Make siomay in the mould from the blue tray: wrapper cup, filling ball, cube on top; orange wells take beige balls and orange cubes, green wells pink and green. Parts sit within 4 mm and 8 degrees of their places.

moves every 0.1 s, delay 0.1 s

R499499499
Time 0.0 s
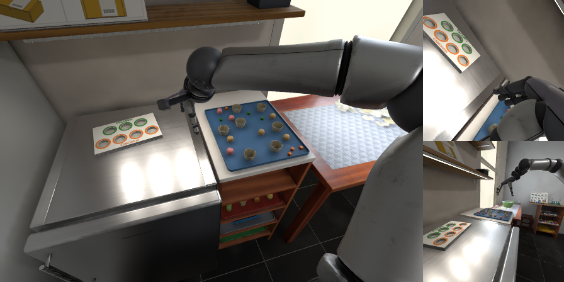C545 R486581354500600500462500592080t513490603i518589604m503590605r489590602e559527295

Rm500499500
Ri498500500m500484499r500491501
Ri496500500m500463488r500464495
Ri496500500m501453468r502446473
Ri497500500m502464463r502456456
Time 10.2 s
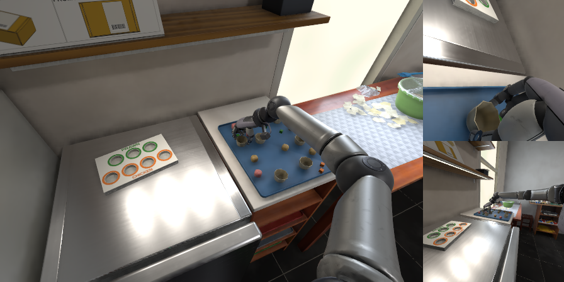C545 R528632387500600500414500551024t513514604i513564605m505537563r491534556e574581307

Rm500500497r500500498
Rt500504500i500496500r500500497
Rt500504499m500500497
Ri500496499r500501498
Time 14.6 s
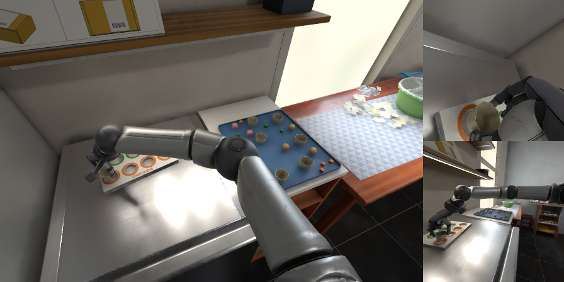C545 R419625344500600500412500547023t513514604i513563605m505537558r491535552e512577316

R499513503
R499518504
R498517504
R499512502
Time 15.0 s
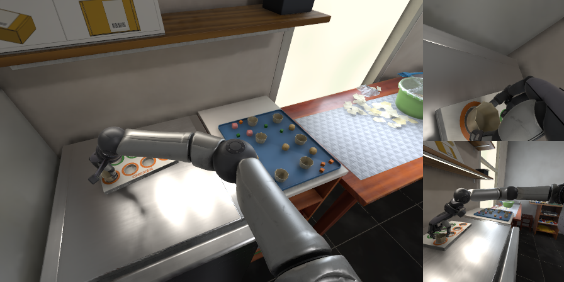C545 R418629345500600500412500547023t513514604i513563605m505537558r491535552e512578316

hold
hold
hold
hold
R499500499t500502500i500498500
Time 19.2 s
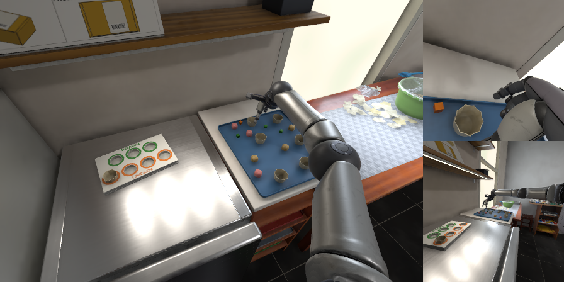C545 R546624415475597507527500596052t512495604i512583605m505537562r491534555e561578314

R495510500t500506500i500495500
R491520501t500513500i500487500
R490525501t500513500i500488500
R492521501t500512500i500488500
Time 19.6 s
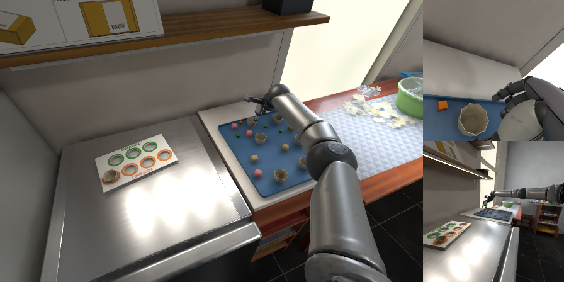C545 R545628415475597507527500596039t512504604i512574605m505537562r491534555e560579315

R495513500t500512500i500489500
Rt500504500i500496500m500500499r500500499
Ri500498500m500500501r501500500
Ri500497500m500499500
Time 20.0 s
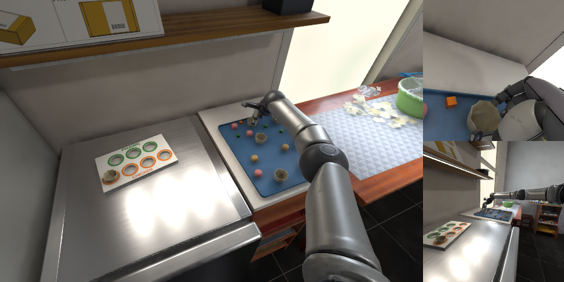C545 R543632416475597507527500596025t512513604i512565605m505537562r491534555e557581316

Rt500502500i500495500m500500498r500500499
Ri500495500r500500498
Rt501504500
Rt501505499i501495499m500500498r500500498
Rr500501498
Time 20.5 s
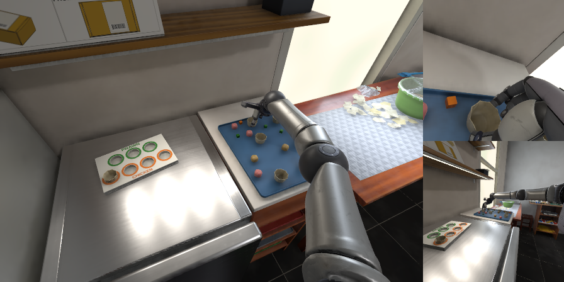C545 R543632416475597507527500596024t512513605i512562606m505537560r492534554e557581316

Rt500505499
Rt499504500
hold
hold
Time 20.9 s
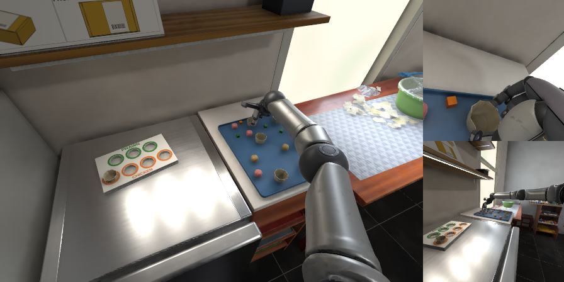C545 R543632416475597507527500596023t513513604i513562605m505537559r492535552e557581316

hold
hold
R499498499
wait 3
R498487498t501504500
R495475496
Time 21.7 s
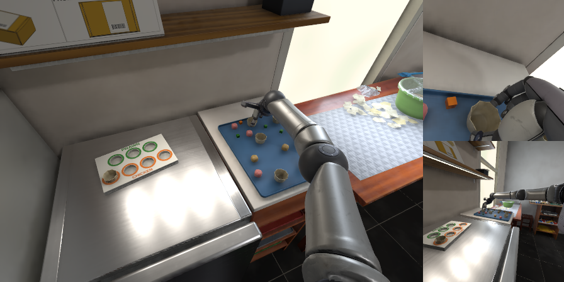C545 R543632416475597507527500596023t512513604i513562605m505537559r492535552e557581316

R482465491500498500500e513488497
R466464485500496500500
R450472479500494500500
R440483475500492500500
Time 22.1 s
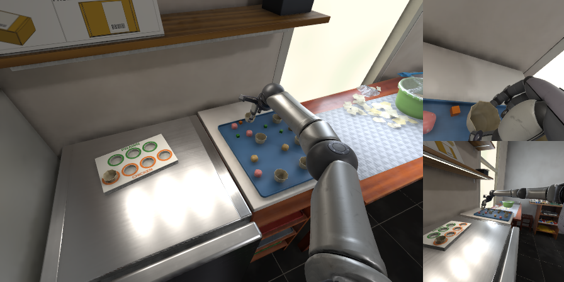C545 R538624414475597507525500597023t513513605i513562605m505537559r492535552e560578315

R435492472500491500500
R432496472500491500500
R431499471500491500500
R430499471500491500500
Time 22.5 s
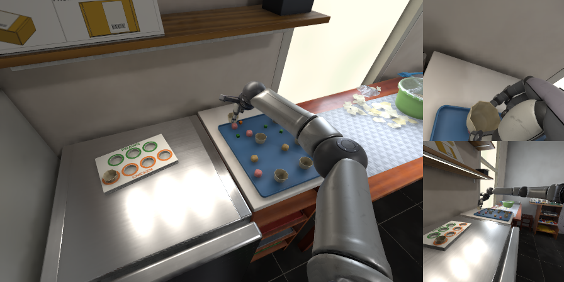C545 R519620406475597505517500599023t513513605i513562605m505537559r492535552e562575314

R431500471500491500500
R431500471499491500500
R431499471499491500500
R431499471500491500500
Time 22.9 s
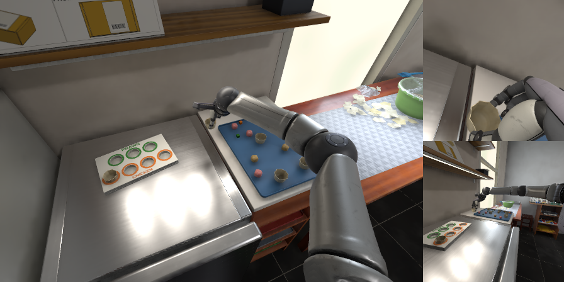C545 R497620397475597502507500600023t513513605i513562605m505537559r492535552e557573316

R431499471500491500500
R431499472500490501500
R431499472500490501500
R431499472500491500500
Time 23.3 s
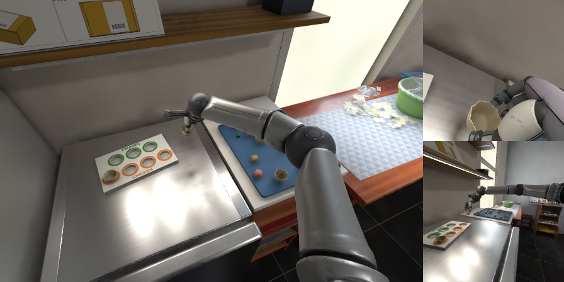C545 R472620388474597499496500600023t513513605i513562605m505537559r492535552e544571319

R431499471500491500500
R431499471500491500500
R431499471501491500500
R431499471501491500500
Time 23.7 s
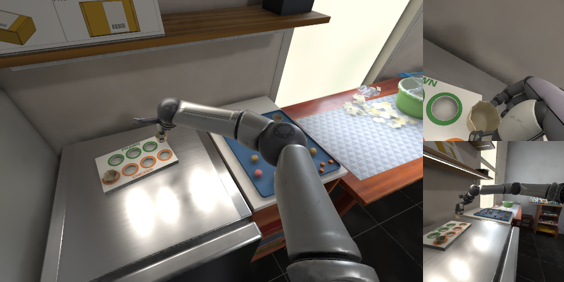C545 R453620380475597496487500599023t513513605i513562605m505537559r492535552e533570320

R431500471500491500500
R432502472500491500500
R436512473500492500500
R444522476501493501500
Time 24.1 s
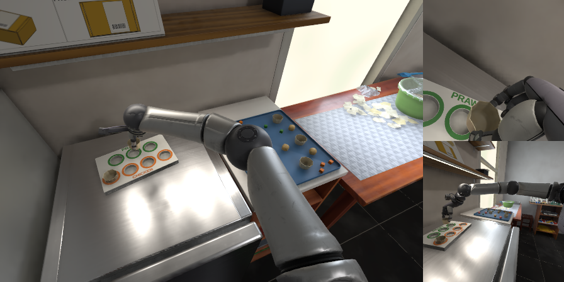C545 R431620371475597494477500597023t513513605i513562605m505537559r492535552e515570317

R462529483
R479529490e480536489
R492521495500499500500
hold
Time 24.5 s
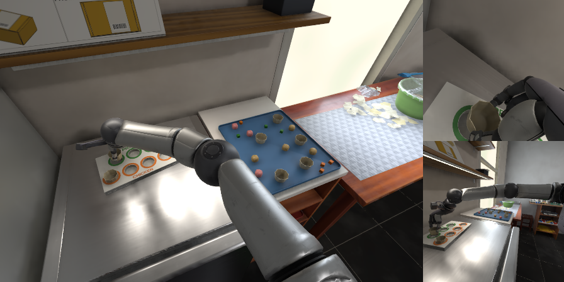C545 R417628365475597493471500596023t513513605i513562605m505537559r492535552e502577312

R500505500
hold
hold
hold
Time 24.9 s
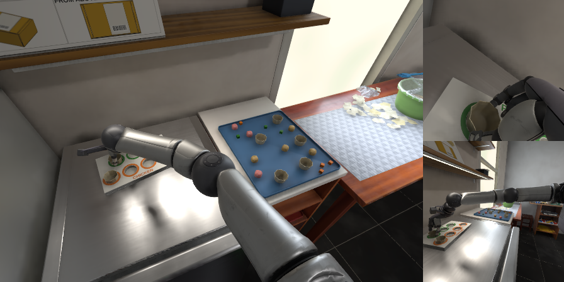C545 R416632365475597492471500596023t513513605i513562605m505537559r492535552e501583311

Ri500497500
Rt500501500i500499500
R500500499t500499500i500501500
R501498499t500497500i500502500
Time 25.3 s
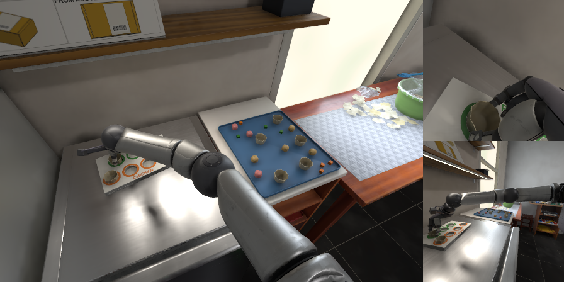C545 R416632365475597492471500596024t513513605i513562605m505537559r492535552e501583311

R503488498t500496500i500503500
R508477498t500495500i500504500
R525473496500499500500t500489500i500513500m500500502r500499502
R543475494t500485500i500518500m500500503r500499503
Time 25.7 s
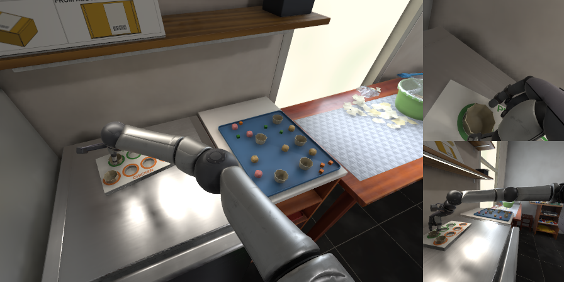C545 R419627365475597492470500596033t512507605i513569606m505536559r492534552e505580313

R559483492500498500500t500489500e572490523
R568490491500497500500m500500502r500500502e579496517
R571494490500496500500
R572496490
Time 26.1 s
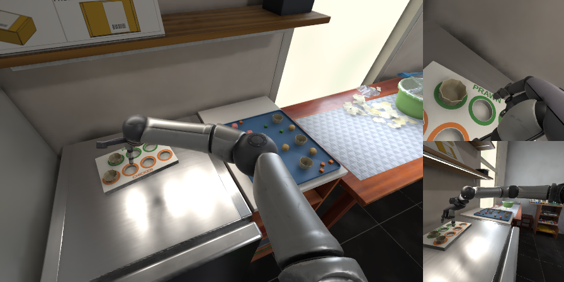C545 R435623363475597492468500595051t512496605i513583605m505536562r492534555e522577319

R573498489500497500500
R573499489499497500500e574499490
R572499489499496499500e572500484
R572499490499496499500e568500479
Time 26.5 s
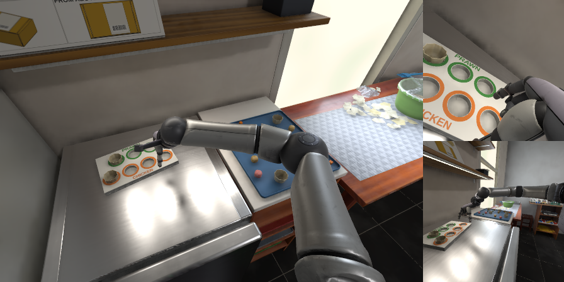C545 R458623360475597491465499594051t513496605i513583605m505536562r492534555e547576319

R571498490500496499500e566501473
R572498490500497500500
R571498489500497500500
R571499490500497500500
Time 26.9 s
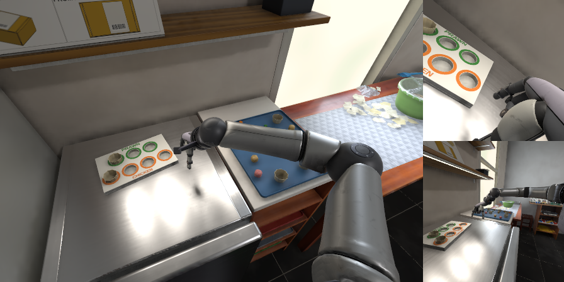C545 R481622357476597491462499592051t513496605i513583605m505536562r492534555e568576311

R571499490499496500500
R571498490
R571498490500497500500
R571498490500497499500
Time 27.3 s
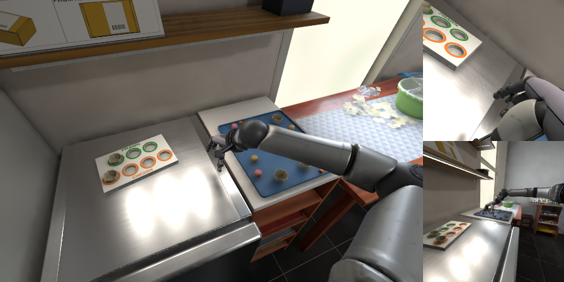C545 R504622355476597489458500591051t513496605i513583605m505536562r492534555e585575298

R571499491500497499500
R571499491500496500500
R571499491500496500500
R571499491
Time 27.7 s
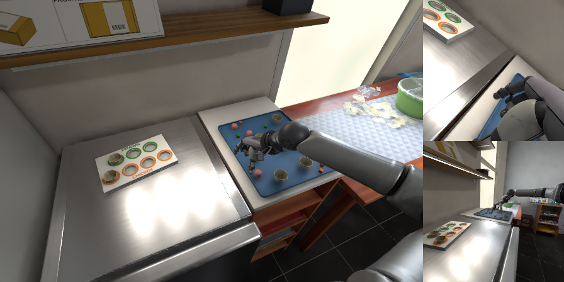C545 R527622352477597489455500589051t513496605i513583605m505536562r492534555e596575282

R570499491500497500500
R567501491500497500500
R558504492
R545506494500498499500
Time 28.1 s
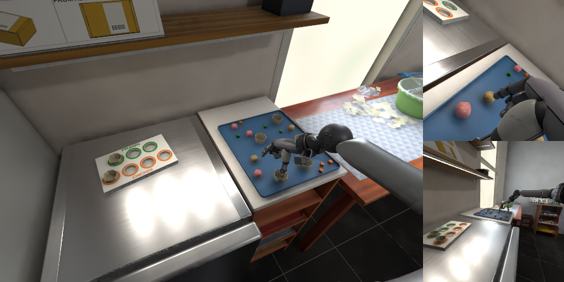C545 R552622349477596488452500588051t513496605i513583605m505536562r492534555e602576266

R528506496
hold
hold
hold
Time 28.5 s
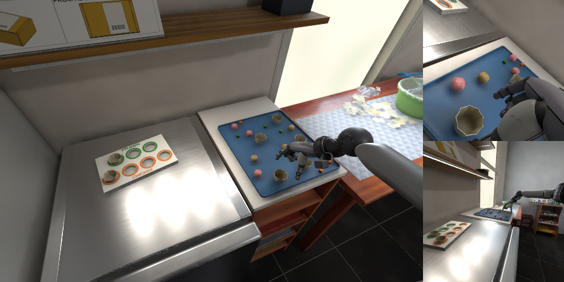C545 R559624348477597488451500587051t513496605i513583605m505536562r492534555e603576263

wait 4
R499500501
hold
R499500501
hold
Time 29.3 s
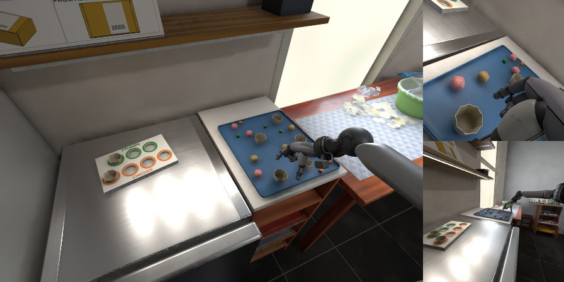C545 R559624348478597487451500587051t513496605i513583605m505536562r492534555e603576263

hold
R494511498t500503500i500496500
R491522496t500511500i500488500
R490526496
R492522496t500509500i500490500
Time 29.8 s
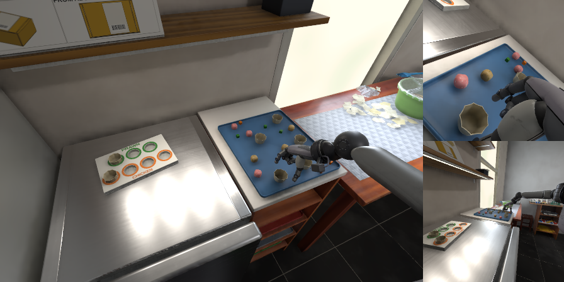C545 R557629347478597487451500587038t513504605i513573605m505536562r492534555e603576264

R495513497t500508500i500489500
R497506498t500509500i500490500
R498502499t500508500i500495500
Rt500497500i500498500
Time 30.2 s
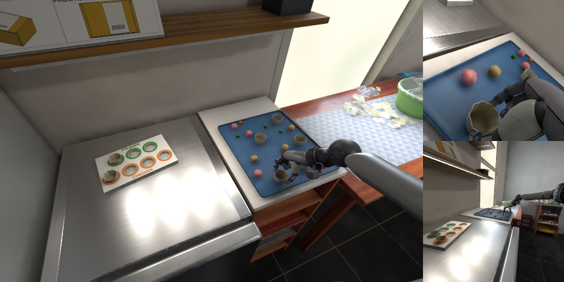C545 R556632347478597488451500587025t512512605i513564606m505536562r492534555e603576264

Rt500498499i500496499m500500499r500500499
R499500500m500500498r500500498
Rt500503499i500495499
Rm500500498r500500498
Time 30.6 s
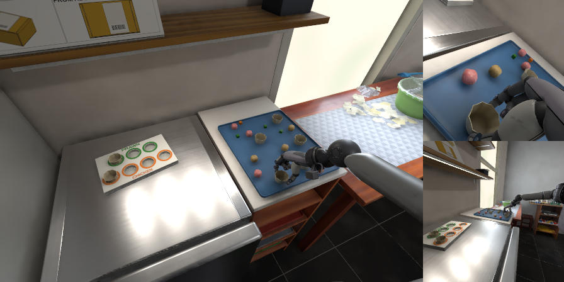C545 R556633347478597487451500587026t512510604i513561605m505536561r492534554e603576264

Rm500500498
Rt501504500
Ri501496500
Rr500501499
Rt500503500
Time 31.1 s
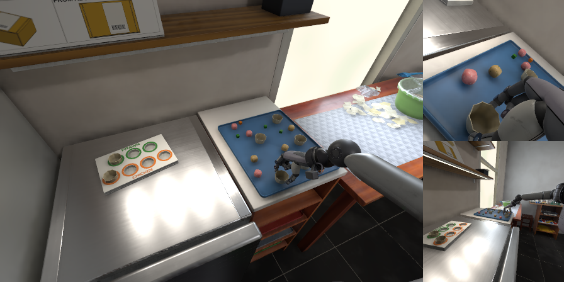C545 R556633347478597487451500587025t513511604i513561605m505536559r492534552e603576264

hold
R499498500
R498488500
R495476500
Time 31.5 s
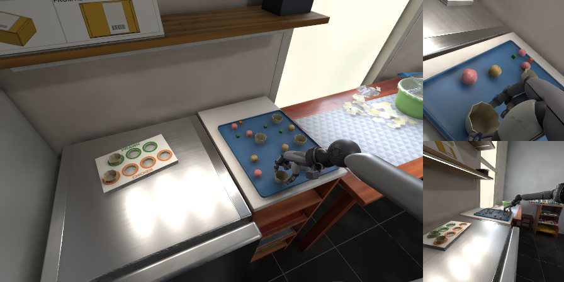C545 R556633347478597487451500587025t513510604i513560605m505536559r492535552e603576264

R480467501
R463465502
R445473503500499500500
R434484505
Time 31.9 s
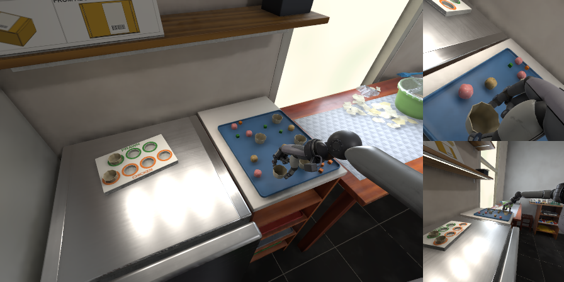C545 R549623347478597487451500587025t513510604i513560605m505536559r492535552e602576267

R428493505
R425497505
R424499504500499501500
R424499504
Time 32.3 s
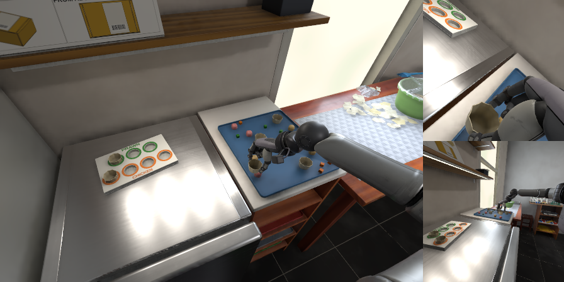C545 R530620349478597487451501587025t513510604i513560605m505536559r492535552e599575277

R425499504e469501550
R425499504501499500500
R425500504
R425499504
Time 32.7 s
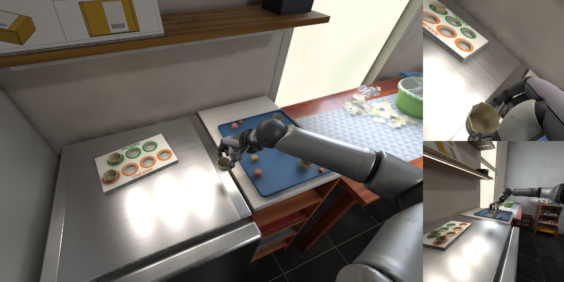C545 R507619351478597487450500586025t513510604i513560605m505536559r492535552e589574293

R425499504500499500500
R425499503
R425500503
R425500503
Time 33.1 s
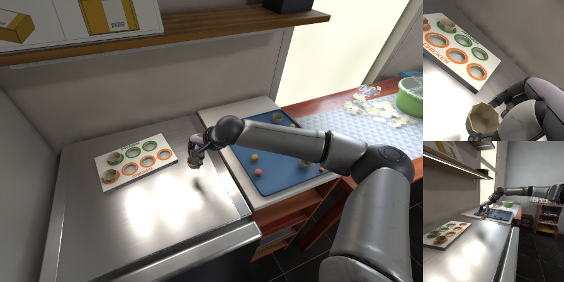C545 R483619352478597486449501586025t513510604i513560605m505536559r492535552e574572308

R425500504501499501500
R425500504
R425500504
R426503503
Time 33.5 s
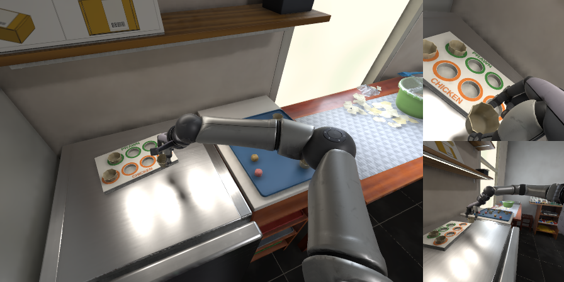C545 R456619354478597486448500585025t513510604i513560605m505536559r492535552e547570319

R431512502500499500500
R440522502
R459528501
R477529500
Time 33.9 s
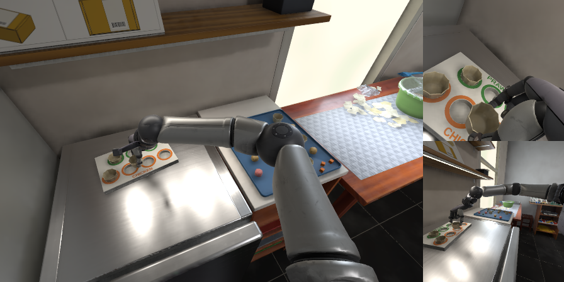C545 R437623355478597486447501585025t513510604i513560605m505536559r492535552e531571320

R491521500
R497512499
hold
hold
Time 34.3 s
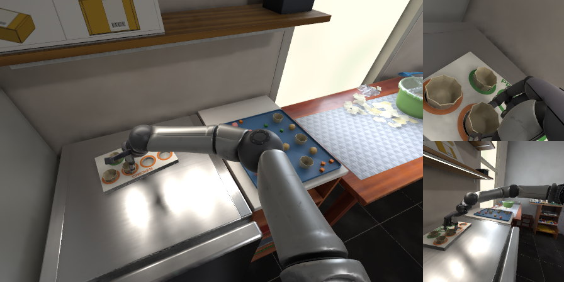C545 R431630355478597486447501585025t513510604i513560605m505536559r492535552e524574319

hold
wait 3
R501499498
hold
hold
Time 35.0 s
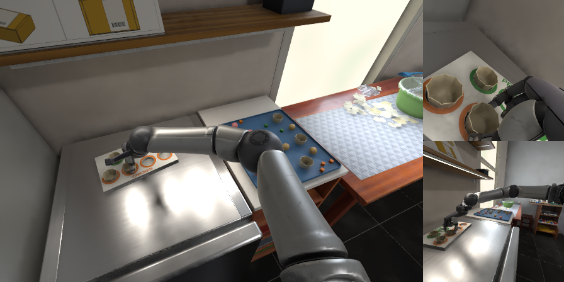C545 R431631355478597486447500585025t513510604i513560605m505536559r492535552e525575319

hold
R500499499
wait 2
Rt501502500i500498500
R500500499t499500500i500499500
Rt500498500i500501500
R500498499t500497500i500503500
